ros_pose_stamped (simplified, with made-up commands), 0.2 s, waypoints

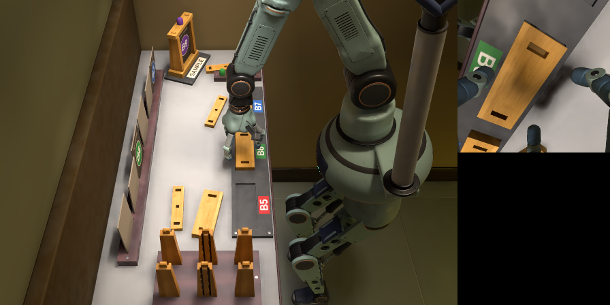R 312 7 54, 1 0 -100, 100 0 1, 93, tips 0 -56 147, 46 27 147, -46 27 147. Base. Camera 336 952 1095, 0 -66 -75, -100 0 -1
pose: {position: {x: 0.3122, y: 0.0074, z: 0.0539}, orientation: {x: 0.708, y: 0.706, z: 0.005, w: 0.003}}
gripper: {position: 0.0928}
thumb: {thumb_x: 0.0000, thumb_y: -0.0560, thumb_z: 0.1468}
index: {index_x: 0.0461, index_y: 0.0270, index_z: 0.1468}
middle: {middle_x: -0.0464, middle_y: 0.0271, middle_z: 0.1468}
base: {forward: 0.0000, left: 0.0000, turn_left: 0.000}

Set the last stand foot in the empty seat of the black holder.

pose: {position: {x: 0.3303, y: 0.0463, z: 0.0619}, orientation: {x: 0.720, y: 0.694, z: 0.005, w: 0.003}}
gripper: {position: 0.0923}
thumb: {thumb_x: 0.0000, thumb_y: -0.0544, thumb_z: 0.1468}
index: {index_x: 0.0468, index_y: 0.0275, index_z: 0.1470}
middle: {middle_x: -0.0470, middle_y: 0.0276, middle_z: 0.1470}
base: {forward: -0.0002, left: 0.0000, turn_left: 0.000}
